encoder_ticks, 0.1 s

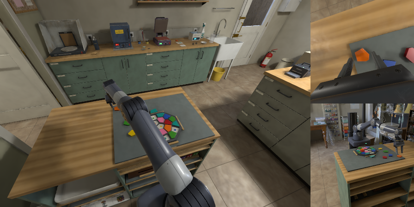R joints -19 74 20 -5 70 19, 762 218 909, 27 0 -96, 2 -100 0, 58. Torso joints 499. Base. Camera 22 130 1532, 71 -22 -66, -29 -96 0
1836,2892,2280,1991,2847,2260,58,499,0,0,2048

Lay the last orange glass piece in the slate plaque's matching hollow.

1836,2897,2286,1991,2837,2262,58,499,0,0,2048
